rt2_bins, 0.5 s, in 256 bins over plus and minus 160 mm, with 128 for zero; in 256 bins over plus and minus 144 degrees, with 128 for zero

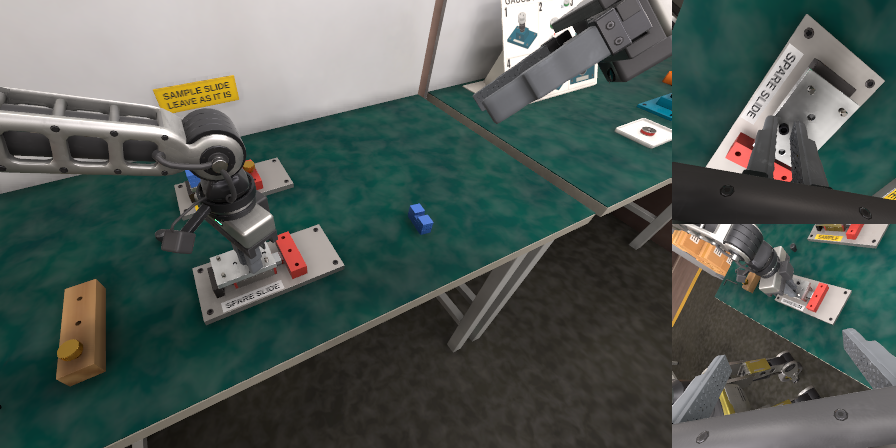R 387 -179 1152, 6 74 -67, 84 -40 -36, 110. L 432 97 884, 0 0 -100, 73 68 0, 15. Base. Camera 120 -8 1284, 68 -7 -73, -10 -100 0

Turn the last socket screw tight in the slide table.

0 128 128 128 128 128 128 0 128 128 135 128 128 180 221 128 128 128
